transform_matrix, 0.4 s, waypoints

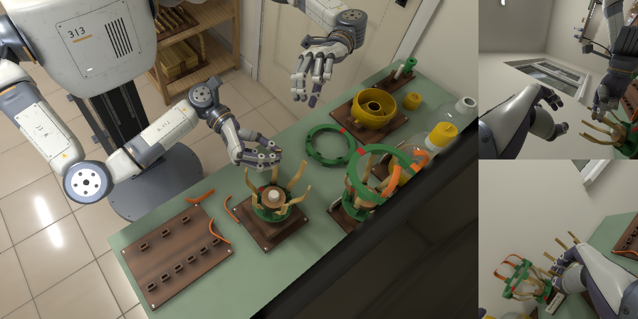R 562 176 192, 75 65 -13, 65 -76 -6, 4, tips 14 37 124, 24 55 125, 6 56 125, -10 43 56, -22 42 50. L 537 272 293, 55 -66 -51, 17 69 -71, 32, tips 15 -23 125, 24 -70 125, 6 -71 125, -10 -40 66, -21 -39 59. Base. Camera 836 -132 812, -43 32 -85, 60 80 0
right matrix: 0.142 0.649 0.747 0.562 0.040 -0.758 0.651 0.176 0.989 -0.063 -0.133 0.192; gripper: 0.004; thumb: 0.014 0.037 0.124; index: 0.024 0.055 0.125; middle: 0.006 0.056 0.125; ring: -0.010 0.043 0.056; little: -0.022 0.042 0.050
left matrix: -0.815 0.171 0.553 0.537 -0.304 0.687 -0.660 0.272 -0.493 -0.707 -0.508 0.293; gripper: 0.032; thumb: 0.015 -0.023 0.125; index: 0.024 -0.070 0.125; middle: 0.006 -0.071 0.125; ring: -0.010 -0.040 0.066; little: -0.021 -0.039 0.059
base: 0.000 0.000 0.000

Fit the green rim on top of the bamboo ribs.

right matrix: 0.142 0.649 0.747 0.554 0.039 -0.758 0.651 0.169 0.989 -0.063 -0.133 0.197; gripper: 0.017; thumb: 0.015 0.031 0.124; index: 0.024 0.062 0.125; middle: 0.006 0.062 0.125; ring: -0.010 0.040 0.063; little: -0.021 0.039 0.055
left matrix: -0.866 -0.083 0.492 0.551 -0.358 0.790 -0.498 0.300 -0.348 -0.608 -0.714 0.236
